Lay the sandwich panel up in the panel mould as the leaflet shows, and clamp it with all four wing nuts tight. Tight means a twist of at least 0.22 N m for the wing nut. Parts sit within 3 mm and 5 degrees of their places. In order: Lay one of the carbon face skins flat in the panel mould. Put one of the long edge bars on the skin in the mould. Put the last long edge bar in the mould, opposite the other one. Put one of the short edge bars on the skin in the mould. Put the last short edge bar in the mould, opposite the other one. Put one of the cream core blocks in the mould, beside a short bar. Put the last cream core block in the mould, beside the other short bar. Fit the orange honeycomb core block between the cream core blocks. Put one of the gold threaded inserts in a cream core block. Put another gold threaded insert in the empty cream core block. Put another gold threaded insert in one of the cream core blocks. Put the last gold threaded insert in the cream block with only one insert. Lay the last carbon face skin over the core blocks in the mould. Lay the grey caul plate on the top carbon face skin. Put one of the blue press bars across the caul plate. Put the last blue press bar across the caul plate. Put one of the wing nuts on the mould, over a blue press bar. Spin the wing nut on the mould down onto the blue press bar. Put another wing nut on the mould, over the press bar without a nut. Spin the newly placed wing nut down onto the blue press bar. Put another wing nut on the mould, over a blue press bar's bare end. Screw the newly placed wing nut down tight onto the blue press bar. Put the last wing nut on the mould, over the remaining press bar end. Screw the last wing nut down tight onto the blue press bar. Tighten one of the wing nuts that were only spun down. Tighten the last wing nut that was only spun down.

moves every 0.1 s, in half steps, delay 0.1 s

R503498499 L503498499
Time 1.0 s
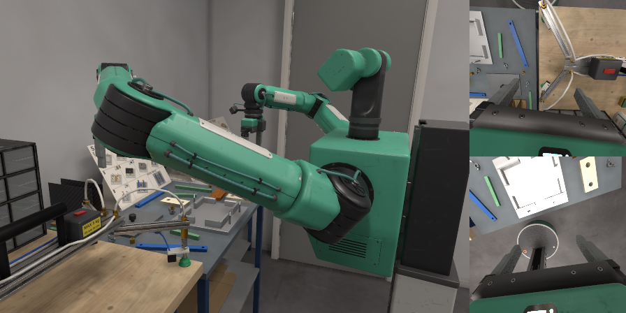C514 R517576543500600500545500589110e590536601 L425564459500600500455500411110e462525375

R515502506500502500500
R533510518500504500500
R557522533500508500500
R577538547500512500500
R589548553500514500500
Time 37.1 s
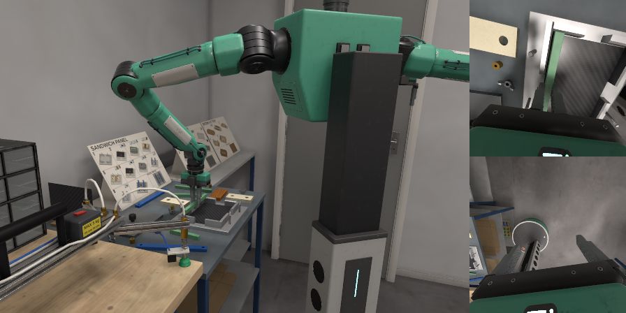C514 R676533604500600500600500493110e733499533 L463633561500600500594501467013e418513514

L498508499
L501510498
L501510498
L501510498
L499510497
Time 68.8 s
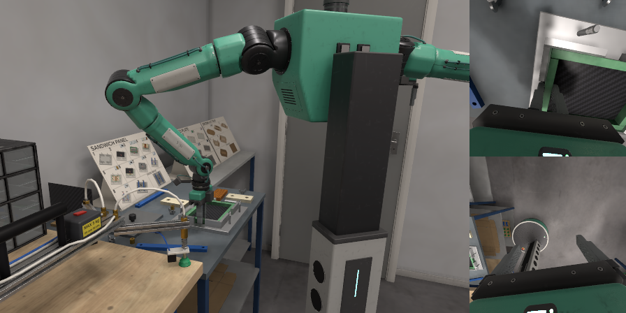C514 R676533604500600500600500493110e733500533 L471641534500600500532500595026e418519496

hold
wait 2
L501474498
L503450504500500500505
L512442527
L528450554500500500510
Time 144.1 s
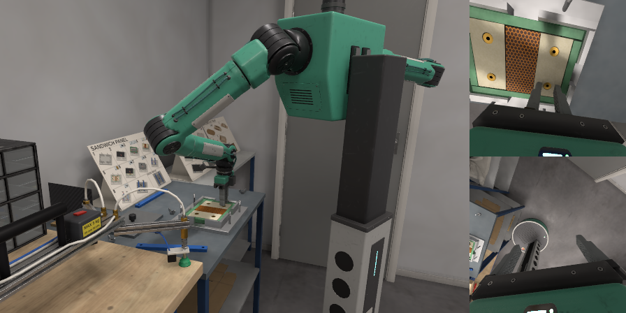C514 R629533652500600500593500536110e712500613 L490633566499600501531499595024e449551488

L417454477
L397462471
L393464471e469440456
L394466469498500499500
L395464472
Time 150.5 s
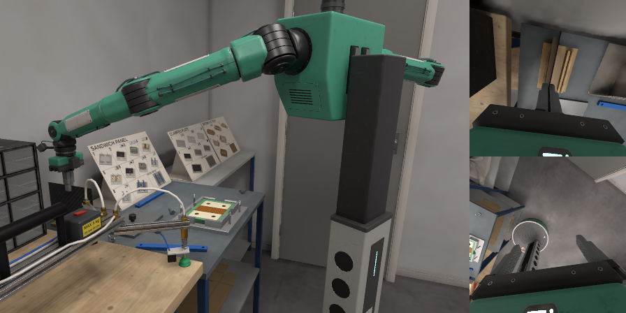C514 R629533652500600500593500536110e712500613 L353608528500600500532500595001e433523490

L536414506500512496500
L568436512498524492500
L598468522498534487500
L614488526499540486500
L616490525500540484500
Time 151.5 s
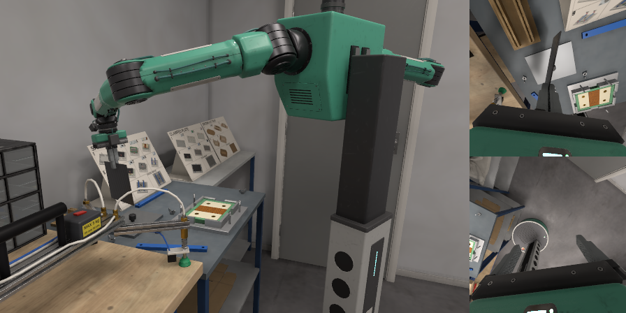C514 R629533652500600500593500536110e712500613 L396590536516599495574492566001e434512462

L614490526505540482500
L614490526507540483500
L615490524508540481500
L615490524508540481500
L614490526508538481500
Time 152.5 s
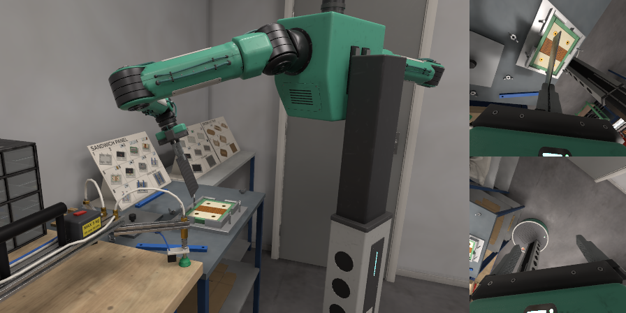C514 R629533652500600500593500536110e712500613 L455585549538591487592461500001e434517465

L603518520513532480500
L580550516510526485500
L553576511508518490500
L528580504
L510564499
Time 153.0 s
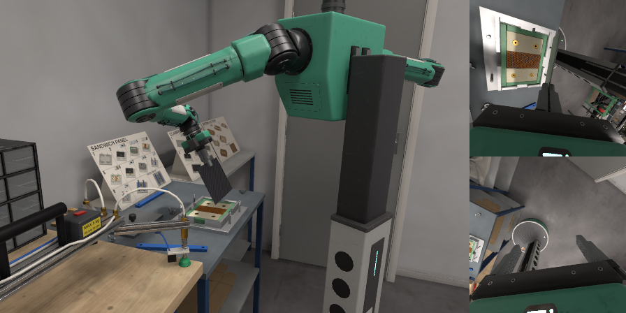C514 R629533652500600500593500536110e712500613 L478595554547587484582450473001e436527474

L502534496
L500510496
hold
hold
hold
hold
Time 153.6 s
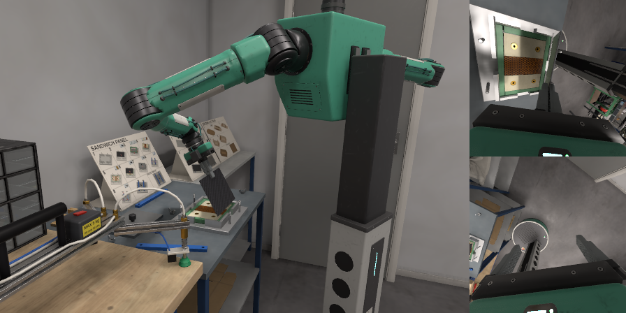C514 R629533652500600500593500536110e712500613 L479604555547587484582450472001e437530475

L498500499
L496500498
hold
hold
hold
L505512498
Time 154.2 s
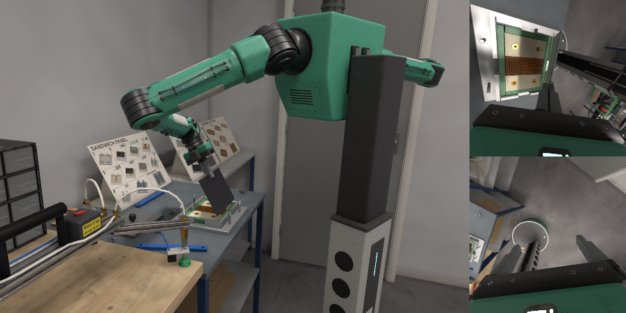C514 R629533652500600500593500536110e712500613 L479604555547587484582450472001e437530475

L508524498
L509526496
L507516495
L505508496
hold
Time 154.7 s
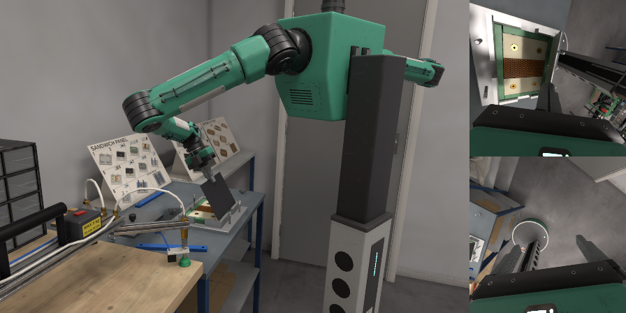C514 R629533652500600500593500536110e712500613 L480609554547587484582450472001e439533476

hold
hold
L501498498500500500539
hold
hold
hold
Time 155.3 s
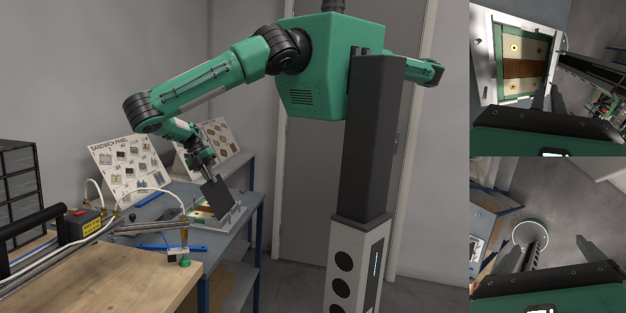C514 R629533652500600500593500536110e712500613 L480609554547587484582450472024e439533476

hold
hold
L493506501
L477516505
L466528509
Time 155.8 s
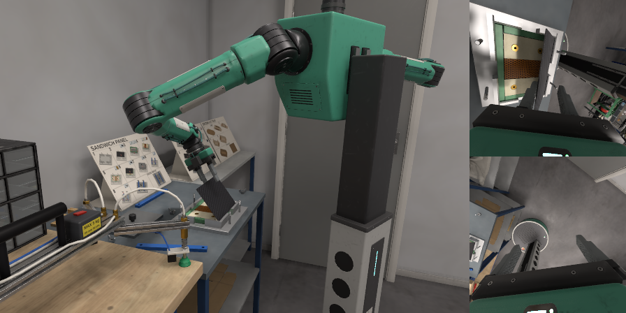C514 R629533652500600500593500536110e712500613 L479610555547587484582450472040e439533476

L462536511502500501500
L465540510
L466542509
L471544507
L477544505
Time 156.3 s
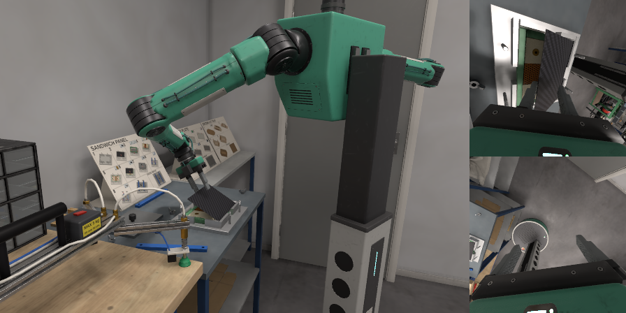C514 R629533652500600500593500536110e712500613 L470620558547587484582450472040e440536480

L482540504
L487534502
L491528500
L494522499
L497518501
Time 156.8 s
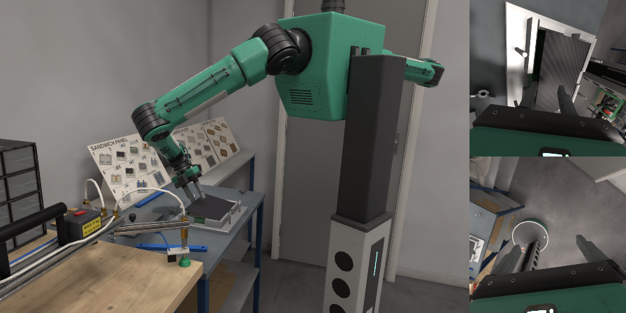C514 R629533652500600500593500536110e712500613 L466630559547587484582450472040e442540484

L497516501
L496512500
L493508501
L491504500
L490502501
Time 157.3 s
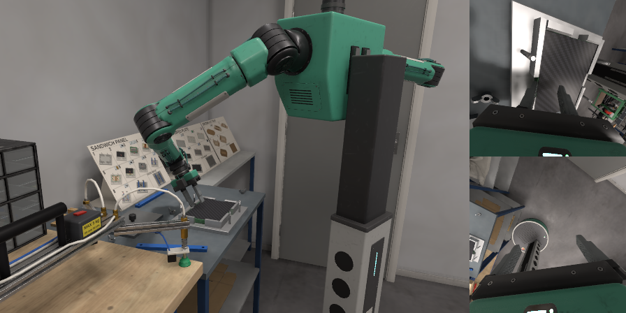C514 R629533652500600500593500536110e712500613 L464634560547587484582450472040e443542486

L493500501
L496498500
hold
hold
hold
L501474498
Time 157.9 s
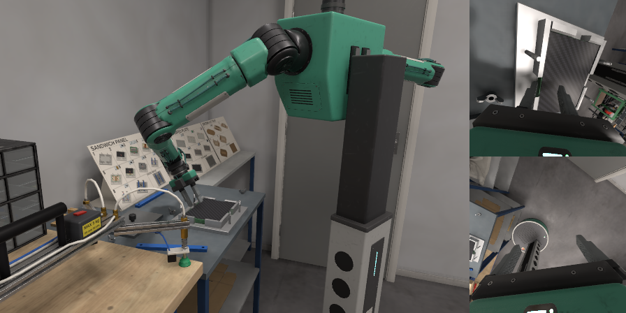C514 R629533652500600500593500536110e712500613 L463634560547587484582451472040e443542487

L496450495502504501500
L467446484513522505500
L439460469526542507500
L415480460534558509500
L401498455536570513503
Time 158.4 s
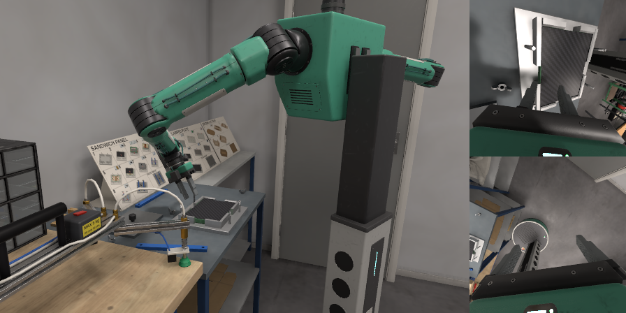C514 R629533652500600500593500537110e712500613 L457624558542590486578457455040e440536481

L396506452535576515500e489464462
L398508453533576518500
L397506455531578519500
L400506454525580521500
L398504453521580520500
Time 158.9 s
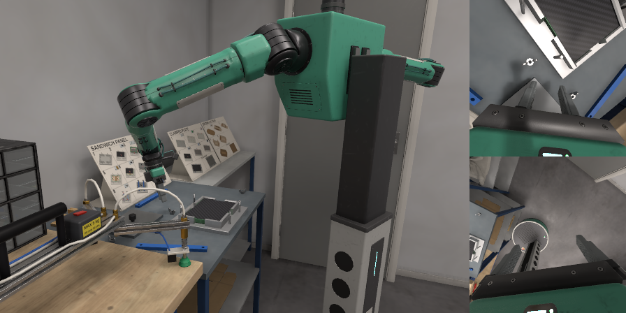C514 R629533652500600500593500536110e712500613 L430625546521598493533487406043e437527470

L401504455516576520503
L417504464513564518500
L438502471507548515500
L467500482504528509500
hold
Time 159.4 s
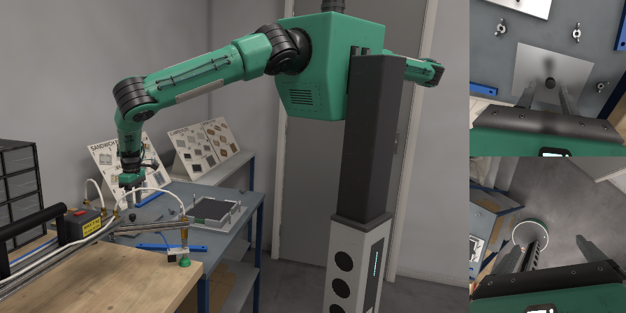C514 R629533652500600500593500536110e712500613 L406626536502600499473500404046e437523464

hold
hold
hold
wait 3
L503500499
hold
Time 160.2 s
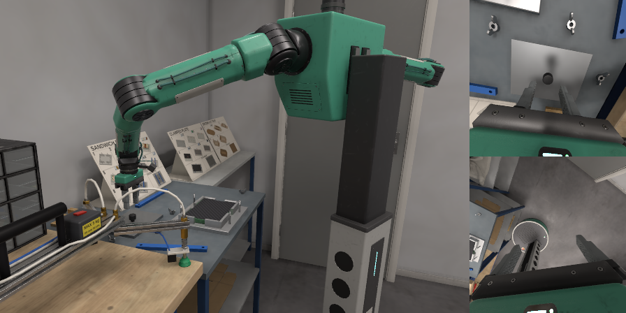C514 R629533652500600500593500536110e712500613 L405626536501600500469500405046e437523463

hold
hold
L501520498501500503500
L501542498500500504500
L502554496
L501554498
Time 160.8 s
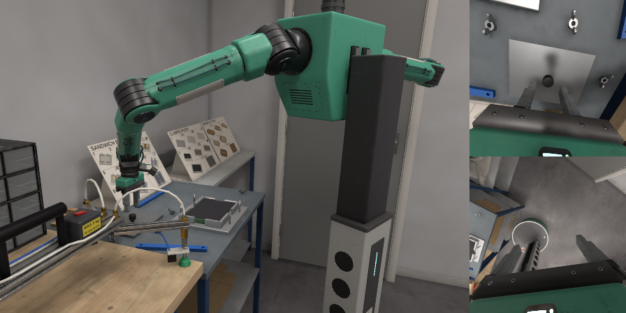C514 R629533652500600500593500536110e712500613 L405631536499600500469500405046e437525465

L501544498
L501528498
L502514496
hold
hold
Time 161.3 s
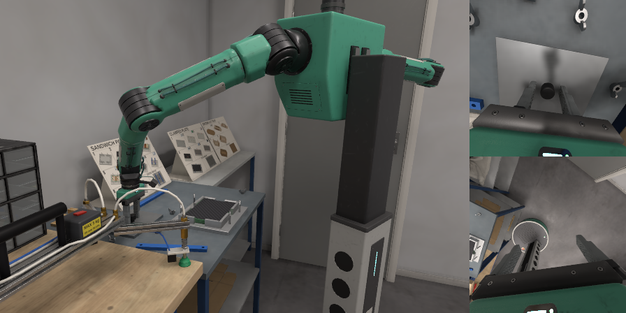C514 R629533652500600500593500536110e712500613 L405641536499600500469500405046e439530469

L500496500500500500460
L500498500500500500460
L501498498500500500464
hold
hold
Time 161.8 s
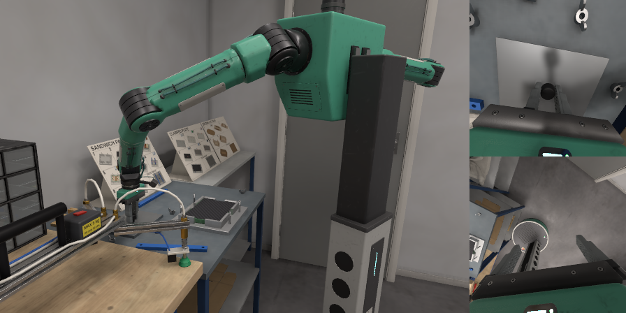C514 R629533652500600500593500536110e712500613 L405641536499600500469500405025e439530469

hold
L501472498
L503440499
L507404504
L522384505
L553398515
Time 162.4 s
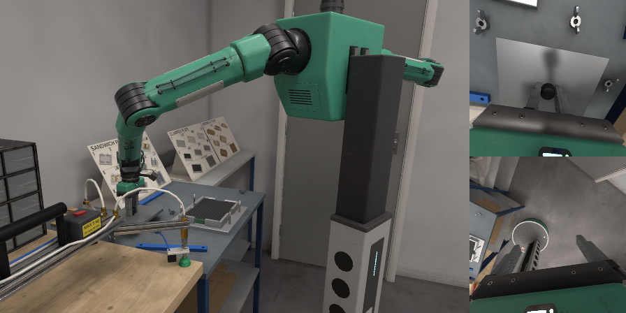C514 R629533652500600500593500536110e712500613 L406632536499600499469499405025e438525464

L582430525
L606464531
L611482531e499502506
L613492530e499510515
L613492530501502498500
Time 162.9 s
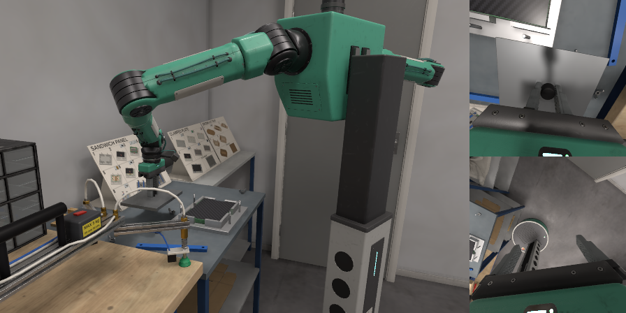C514 R629533652500600500593500536110e712500613 L427617541498600500469499405025e437520459

L616492529
L614492528
L613494530
L612496529501502498500
L610508528
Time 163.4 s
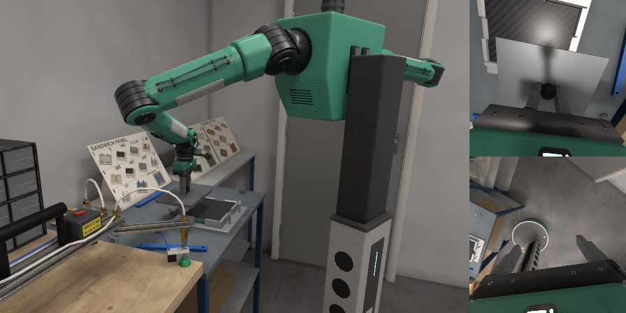C514 R629533652500600500593500536110e712500613 L456617549499600500469500405025e438527466

L600522525
L571538516
L537544507
L513532500
L504516497
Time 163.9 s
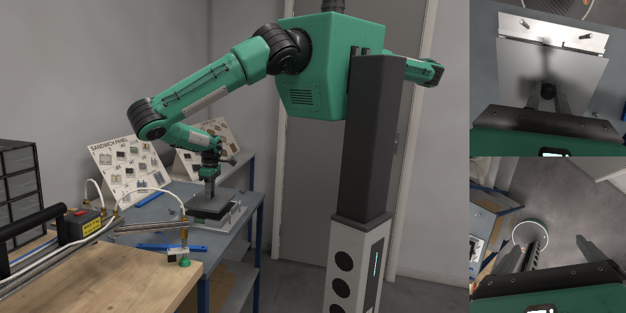C514 R629533652500600500593500537110e712500613 L478626555499600500468500405025e442539476

L499504497
L499500497
L501496498
hold
hold
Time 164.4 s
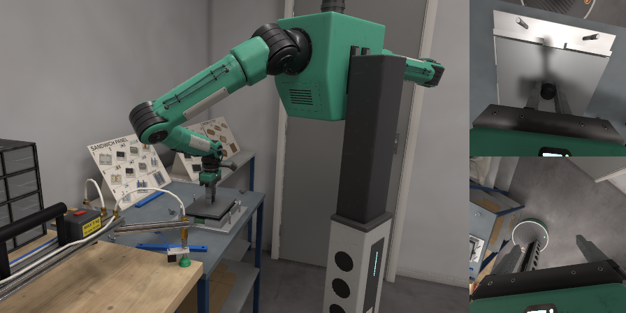C514 R629533652500600500593500536110e712500613 L478630555499600500468500405025e443540476

hold
L501494498
L501496498499500502500
L501498498
L501500498501500503500
L501502498
L501504498
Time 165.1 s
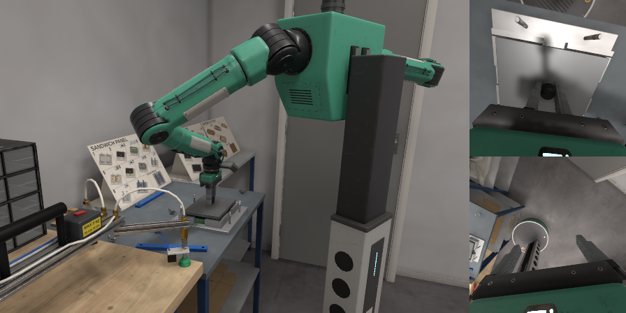C514 R629533652500600500593500536110e712500613 L478631555498600500468499405025e443541477

L501502498
L499500497
L501492498
hold
L501490498
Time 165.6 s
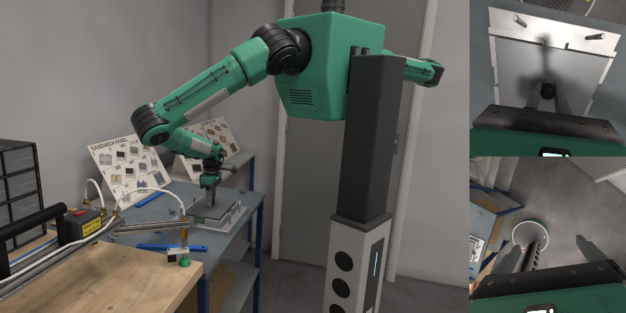C514 R629533652500600500593500536110e712500613 L478632555498600500468499405025e443542477

hold
hold
hold
L501498498500500500512
hold
hold
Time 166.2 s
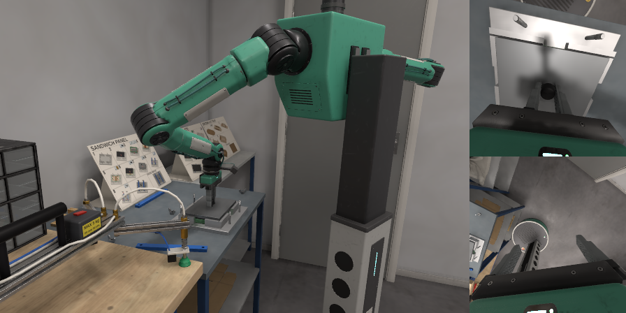C514 R629533652500600500593500536110e712500613 L478632555498600500468499405025e443542477

hold
hold
hold
hold
hold
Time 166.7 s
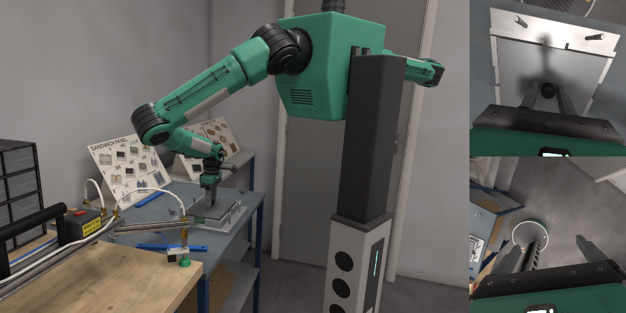C514 R629533652500600500593500536110e712500613 L478632555498600500468499405037e443541477

L499500497
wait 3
L498472499500494500500
L493448501500484500500
L475454512500456500500
L459478521500426500500
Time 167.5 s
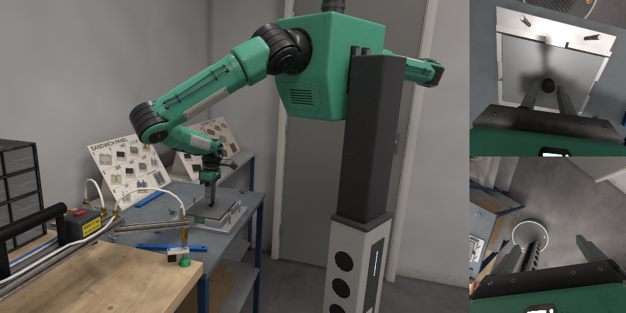C514 R629533652500600500593500536110e712500613 L477627556498600500473499404037e442540476

L452490526503410499500
L449494527502408501500
L449496527502406501500
L451496528502406501500
L452494526500406500500
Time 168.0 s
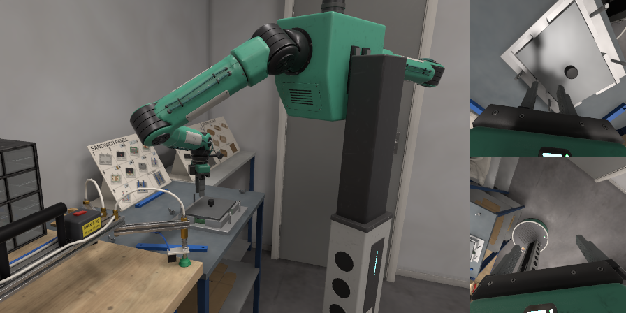C514 R629533652500600500593500536110e712500613 L465623563498600500548501412037e444542476

L450494525500408500500
L449496527502408501500
L449496527502408501500
L451494528502406501500
L452494526502406501500
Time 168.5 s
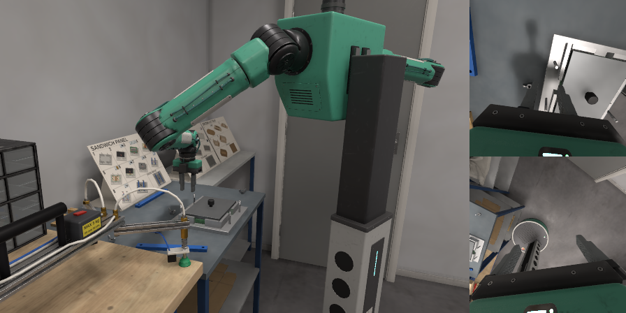C514 R629533652500600500593500536110e712500613 L451622570499600500598501479037e446547480

L450494525502406501500
L449494527500408500500
L449494527499408502500
L451494528499406502500
L451494528502406501500
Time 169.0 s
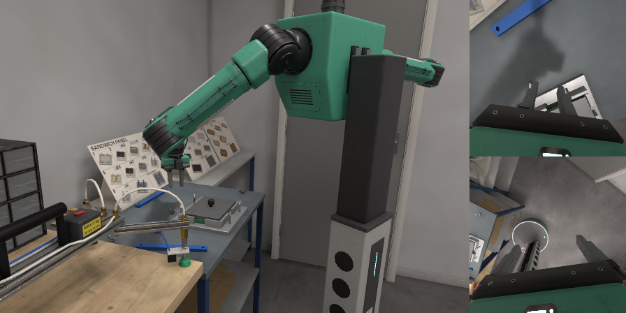C514 R629533652500600500593500536110e712500613 L438621578500600500580500560037e449551486

L449494527502408501500
L449494527499408502500
L449494527499406502503
L449494527502406501500
L449494527502406501500
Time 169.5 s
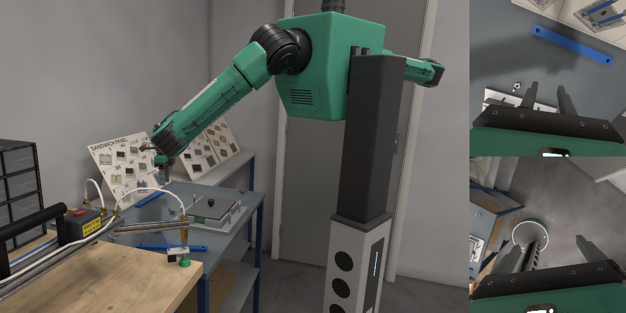C514 R629533652500600500593500536110e712500613 L425620585500600499507501600040e453555497

L450494525499408502500
L450494525499408502500
L449492527500408500500
L452494526500410500500
L459494521499424502500
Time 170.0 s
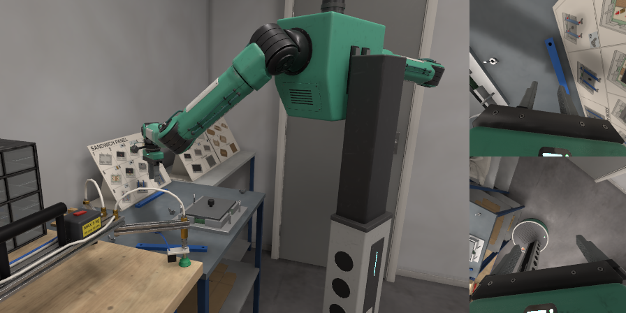C514 R629533652500600500593500536110e712500613 L412619593501600500429501570040e455554511

L469494515501442503500
L483496507501468503500
hold
hold
L500498496
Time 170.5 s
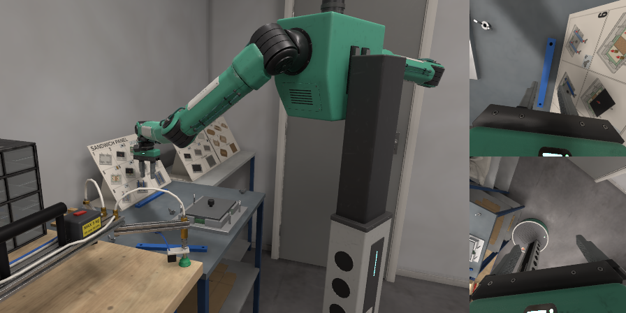C514 R629533652500600500593500536110e712500613 L405619597500600500406500534040e456552519

hold
hold
L502522496
L503548495
L505570491
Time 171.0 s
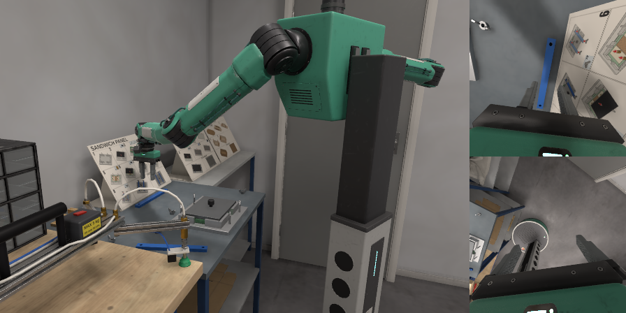C514 R629533652500600500593500536110e712500613 L405622597500600500406500534040e456552519

L504578493
L505578496
L502568496502498501500
L500550496
L499530497
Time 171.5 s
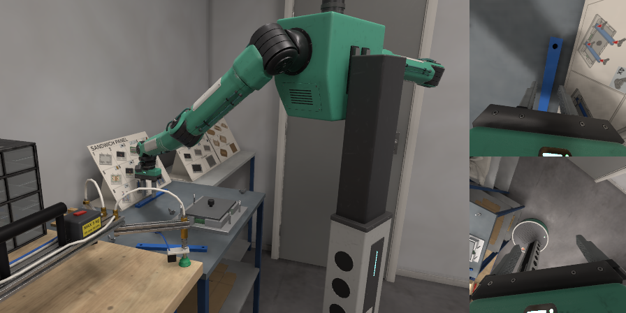C514 R629533652500600500593500536110e712500613 L406642596500600500406500533040e461553527

L499512497
L502504496
hold
L500498496500500500460
hold
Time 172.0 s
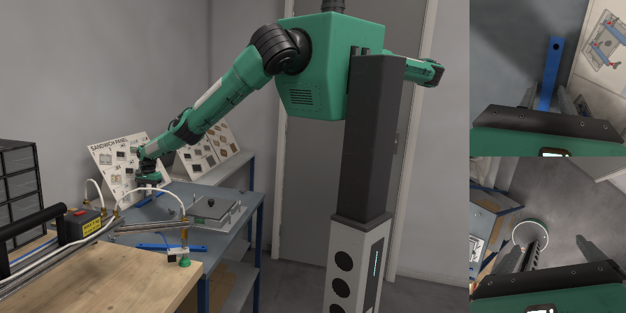C514 R629533652500600500593500536110e712500613 L406645596500600500406500533037e462551531

hold
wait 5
L502496496
hold
hold
L502472496
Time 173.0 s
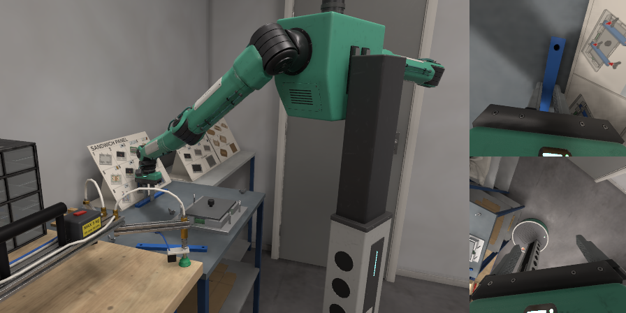C514 R629533652500600500593500536110e712500613 L406645596500600500406500534021e462552531

L507450495500504500500e494518458
L533442486501520498500
L563446477501538498500
L584456468500550500500
L594466465501558498500
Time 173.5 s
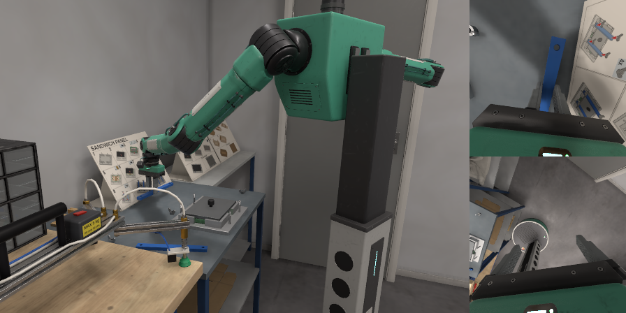C514 R629533652500600500593500536110e712500613 L412634594500600500411500546021e460558516

L600472463499562497500
L601474466499562497500
L601474466499562497500
L599474465501562498500
L597474464501562498500
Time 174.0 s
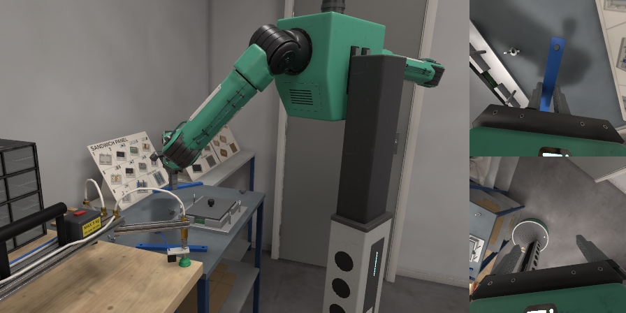C514 R629533652500600500593500536110e712500613 L437626585499600500448500586021e461563495

L597472464499560497500
L599472465499560497500
L599476465501562498500
L597490464501562498500
L591504468499558497500
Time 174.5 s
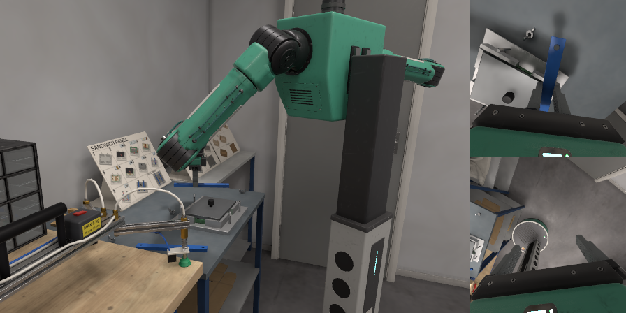C514 R629533652500600500593500536110e712500613 L465619575499600500507500600021e459561481

L567524477499542497500
L535538485501522498500
L513532493501508498500
L504516497
L501506498
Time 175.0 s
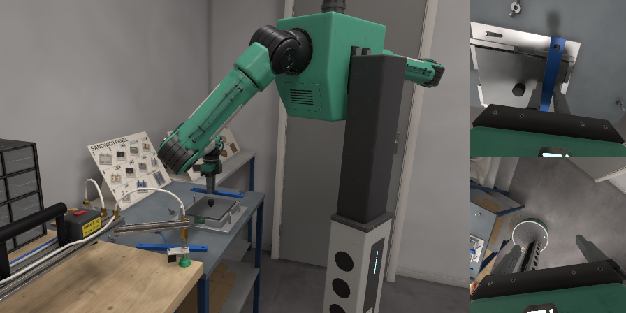C514 R629533652500600500593500536110e711500613 L477625571500600500532500595021e461563480

hold
L499500497
hold
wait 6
L499500497
L499502497499498502500
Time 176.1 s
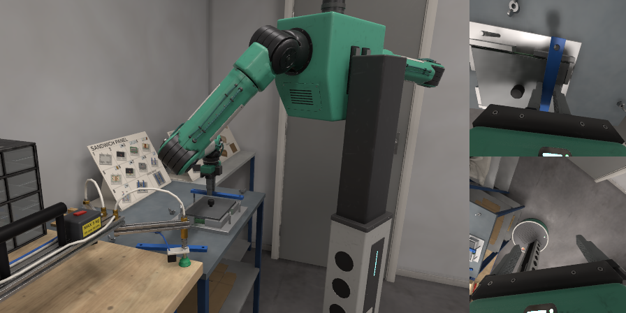C514 R629533652500600500593500536110e712500613 L477627571500600500532500595021e461563480

L500504496
L500506496497498501500
L499508497
L501510498
L499510497
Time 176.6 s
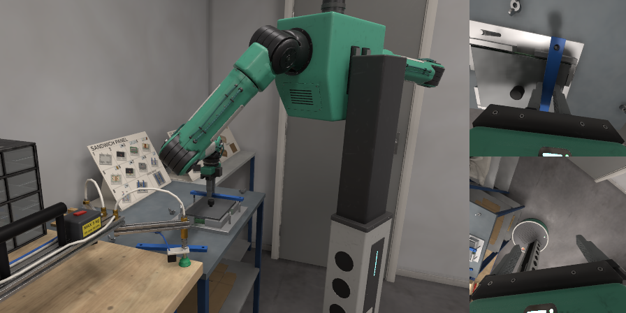C514 R629533652500600500593500536110e712500613 L477628571499600499531502595021e462564480

L499510497
L499508497
L499510497
L499508497
L501508498
